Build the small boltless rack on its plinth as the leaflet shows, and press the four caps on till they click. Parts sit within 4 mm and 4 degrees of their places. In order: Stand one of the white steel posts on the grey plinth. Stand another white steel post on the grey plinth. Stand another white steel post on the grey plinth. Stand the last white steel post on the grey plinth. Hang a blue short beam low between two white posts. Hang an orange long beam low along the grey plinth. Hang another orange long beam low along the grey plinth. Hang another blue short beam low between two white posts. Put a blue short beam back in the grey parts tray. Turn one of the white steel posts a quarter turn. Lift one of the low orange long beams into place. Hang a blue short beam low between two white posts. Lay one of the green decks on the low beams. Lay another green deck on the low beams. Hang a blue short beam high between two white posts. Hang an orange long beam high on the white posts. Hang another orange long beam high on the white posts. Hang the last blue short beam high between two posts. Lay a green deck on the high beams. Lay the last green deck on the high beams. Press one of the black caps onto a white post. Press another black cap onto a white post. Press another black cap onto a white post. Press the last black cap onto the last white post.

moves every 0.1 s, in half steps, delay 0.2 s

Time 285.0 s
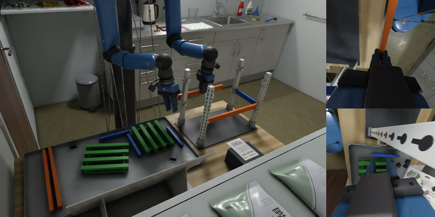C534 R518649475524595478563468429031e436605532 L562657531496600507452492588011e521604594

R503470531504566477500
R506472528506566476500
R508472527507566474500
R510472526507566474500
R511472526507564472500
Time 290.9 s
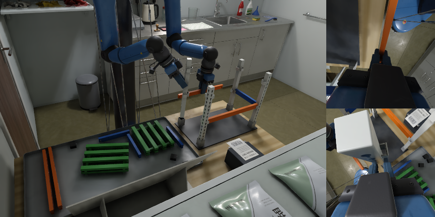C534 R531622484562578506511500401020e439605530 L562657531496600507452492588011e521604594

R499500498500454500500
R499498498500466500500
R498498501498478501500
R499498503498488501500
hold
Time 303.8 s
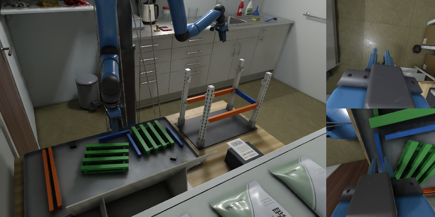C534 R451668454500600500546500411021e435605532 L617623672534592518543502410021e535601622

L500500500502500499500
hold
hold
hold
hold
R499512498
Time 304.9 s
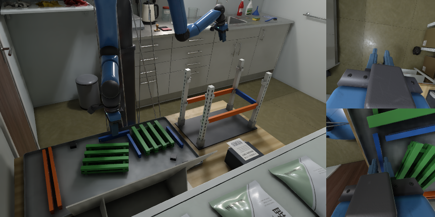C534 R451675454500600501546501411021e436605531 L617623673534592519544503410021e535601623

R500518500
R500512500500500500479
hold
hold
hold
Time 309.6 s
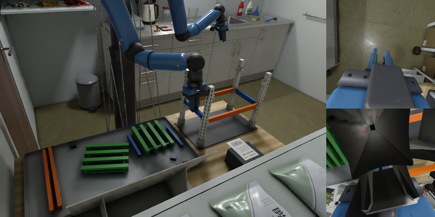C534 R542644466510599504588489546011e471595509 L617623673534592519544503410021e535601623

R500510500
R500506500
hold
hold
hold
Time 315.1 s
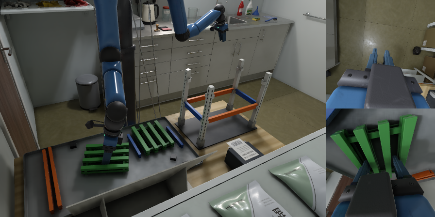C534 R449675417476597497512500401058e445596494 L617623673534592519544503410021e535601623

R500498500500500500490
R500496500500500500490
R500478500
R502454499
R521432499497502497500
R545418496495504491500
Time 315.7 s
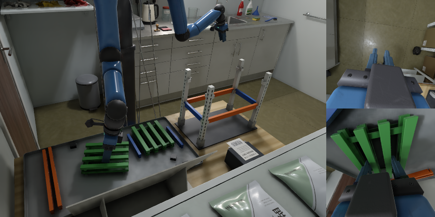C534 R449671417476597497512500401058e445596494 L617623673534592519544503410021e535601623

R580420492493508486500
R612430491489510481500
R628436489485510478500
R630440489485510476500
R631442491486510473500
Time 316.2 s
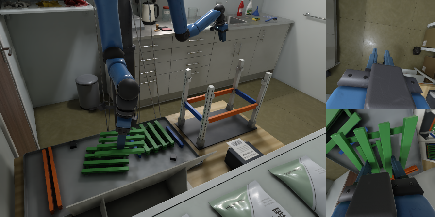C534 R470651415487599490506491401058e448597496 L617623673534592519544503410021e535601623

R631440491486510473500
R631440492485510471500
R630440495486510469500
R632440499486510469500
R633440498486510467500
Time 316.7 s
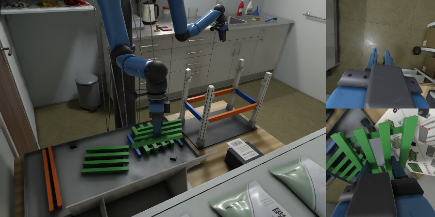C534 R509634413513596475490476403058e460593494 L617623673534592519544503410021e535601623

R634440500487510464500
R631438503491510463500
R630438512493512464500
R630444523500512464500
R628454541509510467500
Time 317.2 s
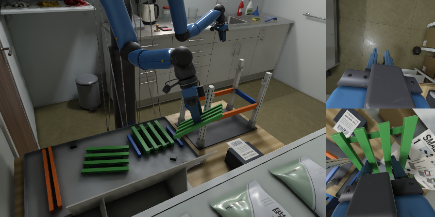C534 R545617414538585463472473408058e471588493 L617623673534592519544503410021e535601623

R620466560519510472500
R609486584531512480500
R595506602543512491500
R570528615552516502500
R542544621555520516500
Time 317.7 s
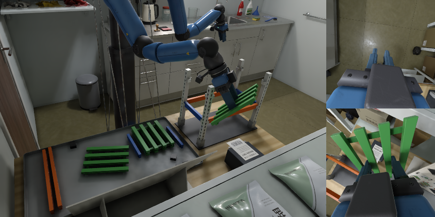C534 R575610429553581473458497409058e482582494 L617623673534592519544503410021e535601623

R508556616553526529500
R480560608547530540500
R456560595539532549500
R441554583531534555500
R437546572524532553500
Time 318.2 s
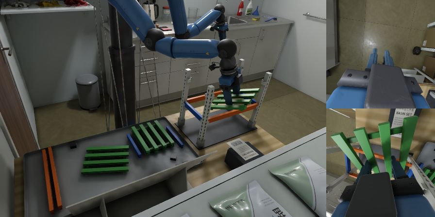C534 R578626463524597508431522431058e495574498 L617623673534592519544503410021e535601623

R442534562517528547500
R454524544511522536500
R470514528506514523500
R486504514504506511500
R495500504501502504500
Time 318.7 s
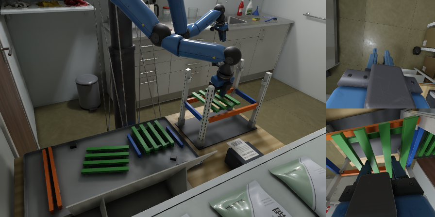C534 R565635478490597521412501452058e500570501 L617623673534592519544503410021e535601623

hold
hold
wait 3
R490510495500498500500
R482520492
R484524491500498500500
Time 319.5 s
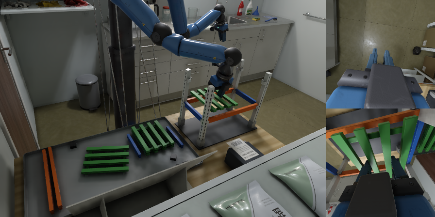C534 R565635478488597521412500453058e500569501 L617623673534592519544503410021e535601623

R492524495
R497518499
R500510500
R500506500
R498506501
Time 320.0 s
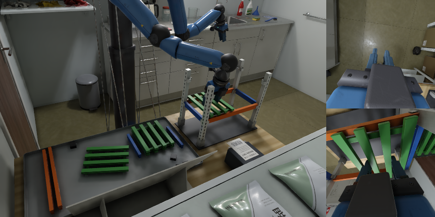C534 R562641477488597521412500452058e499571500 L617623673534592519544503410021e535601623

R498504501
R500502500
hold
hold
hold
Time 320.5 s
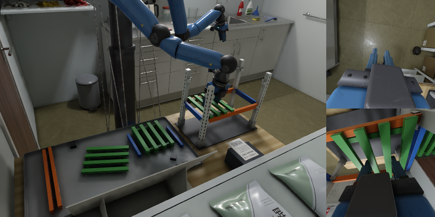C534 R562642477488597521412500452058e499571500 L617623673534592519544503410021e535601623

hold
hold
R500502500500500500510
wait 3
R500488500
R498468501
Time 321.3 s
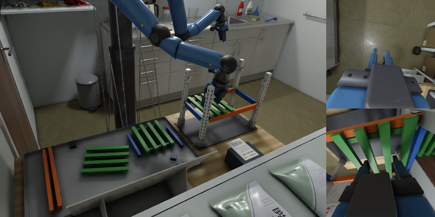C534 R562643477488597521413500452068e499571500 L617623673534592519544503410021e535601623

R496450499
R492438496499498496500
R485446493498496490500
R472466489498494484500
R458484485497492480500
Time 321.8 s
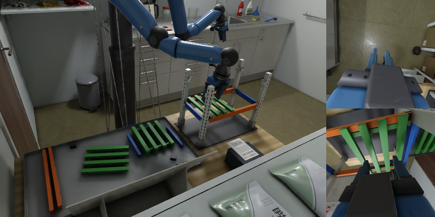C534 R561633476490597521413501451068e496574501 L617623673534592519544503410021e535601623

R446492481496490476500
R431500474493492475500
R412510464492496477500
R399528458489500483500
R394550454483506489500
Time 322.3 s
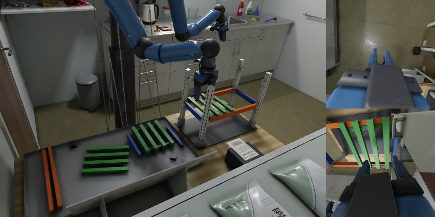C534 R549628471508598516418516445068e479589504 L617623673534592519544503410021e535601623

R393568452474510493500
R394578456466514493500
R396582461462514495500
R395582464460514495500
R404580469463512497500
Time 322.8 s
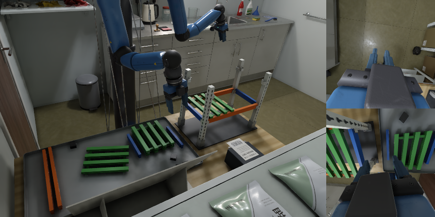C534 R518644458520598491416513447068e448604521 L617623673534592519544503410021e535601623

R418578475467510497500
R443568483474508499500
R469554492485504499500
R488534496494502500500
R497514499
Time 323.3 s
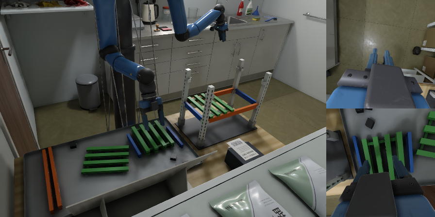C534 R497664452521590463412501453068e433605535 L617623673534592519544502410021e535601623

hold
R500500500
hold
hold
hold
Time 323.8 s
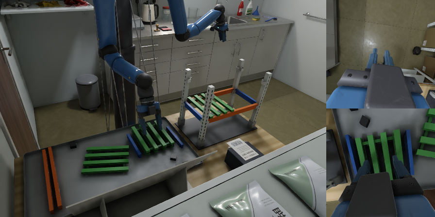C534 R496667452520590461411500454068e433605536 L617623673534592519544503410021e535601623

hold
R502508499
R503514501
R501518502
R498520501
R498518501
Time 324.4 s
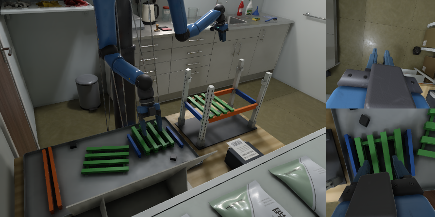C534 R496669452520590461411500454068e433605535 L617623673534592519544503410021e535601623

R500514500
R500512500
R500508500500500500460
R500504500500500500460
R500500500500500500460
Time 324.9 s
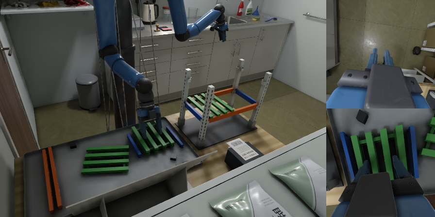C534 R496674452520590461411500454068e434605535 L617623673534592519544503410021e535601623

hold
hold
R500500500500500500460
R500496500500500500490
R498480501500500500490
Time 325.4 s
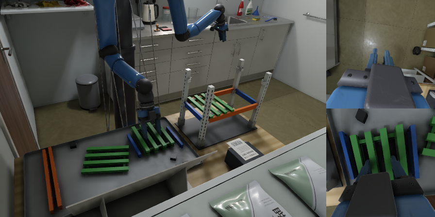C534 R496674452520590461411500454058e434605535 L617623673534592519544503410021e535601623

R500456500500500500490
R508428497496500499500
R516404492490502497500
R529388487482508492500
R543376484472510487500
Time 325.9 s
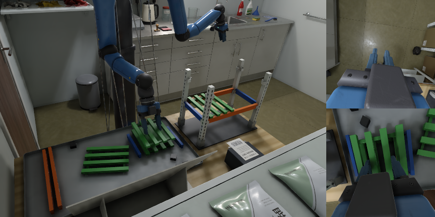C534 R497665452521589460411500454058e433605536 L617623673534592519544503410021e535601623

R551372483467512485500
R556372484466512483500
R559372487465510481500
R560374491465508481500
R566378499468506482500
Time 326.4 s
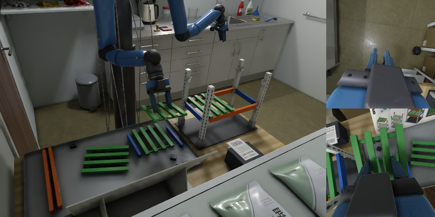C534 R508631448525574437407500463058e433605534 L617623673534592519544503410021e535601623

R574384509471502485500
R587402523476492494500
R599426538482484504500
R610456551490478512500
R619482559494474519500
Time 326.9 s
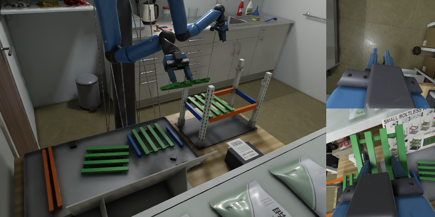C534 R531598450533548419407501463058e448604527 L617623673534592519544503410021e535601623

R619508559499474520500
R616530560504476518500
R607552559514482516500
R598570558524490513500
R585584558534498511500
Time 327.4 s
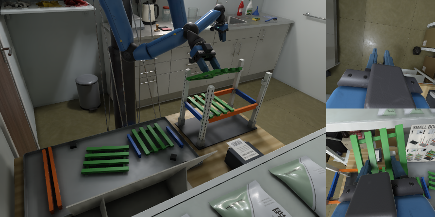C534 R560597464541552425417487445058e465600526 L617623673534592519544503410021e535601623

R575592560540506511500
R563588556540510511500
R553580553536512512500
R544572550534514511500
R536560546529514511500
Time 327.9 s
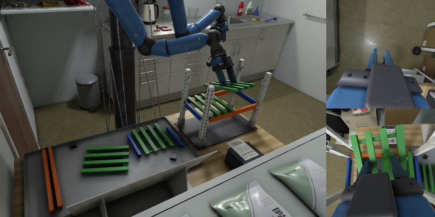C534 R584621481533577446418495443058e489587525 L617623673534592519544503410021e535601623

R525544538524512508500
R516530526517510505500
R507516514
R501504504504502501500
hold
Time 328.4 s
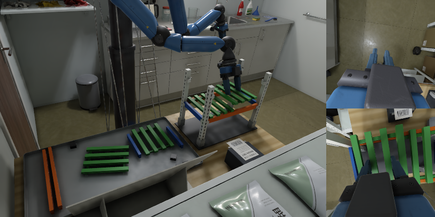C534 R593634491521589460412500452058e501577524 L617623673534592519544503410021e535601623

R497498499500500500500
hold
hold
hold
R508508504
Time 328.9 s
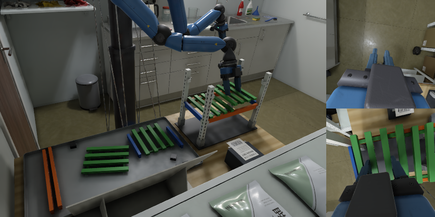C534 R592634491521590461412500453058e501577524 L617623673534592519544503410021e535601623

R515518507
R514524508
R508524504
R503518501
R500510500
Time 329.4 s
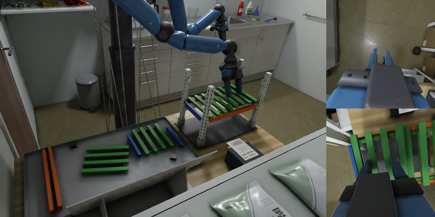C534 R595639493520590461412500453058e505573525 L617623673534592519544503410021e535601623

R500506500
R498506501
R500504500
hold
R500500500
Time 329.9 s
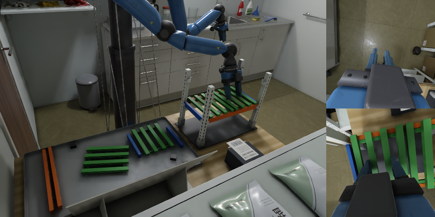C534 R595642493521590461412500453058e505572525 L617623673534592519544503410021e535601623

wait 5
R500500500500498500510
hold
hold
hold
hold
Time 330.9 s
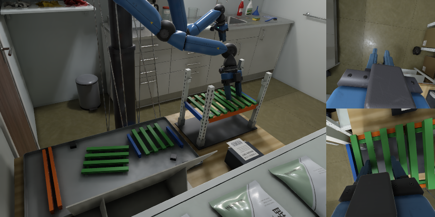C534 R595642493521590462412500452058e505572524 L617623673534592519544503410021e535601623

hold
R498496501
R498480501
R497460499
R491446493505500502500
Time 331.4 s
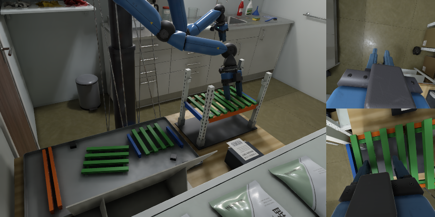C534 R595640493521590462412500452068e505573525 L617623673534592519544503410021e535601623

R478444487514500503500
R451460475527498503500
R423478464536494504460
R401488455536490506460
R386488450531490508460
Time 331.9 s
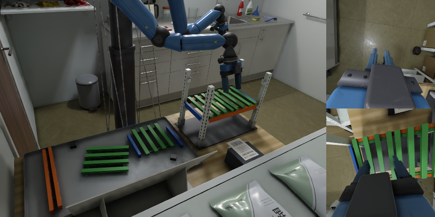C534 R587629489520595475413506451068e499578521 L617623673534592519544502410021e535601623

R380490450524492508500
R378494451521492510461
R378500451516494509500 L501500502
R380506450513494506500
R383520447
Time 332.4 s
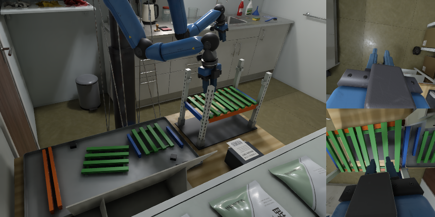C534 R553626474515599502417513446028e477592510 L617623673534592519544502410021e535601623

R385532442
R389542441495502498500
R393550439487504494500
R396558438480504492500
R399560439476506494500
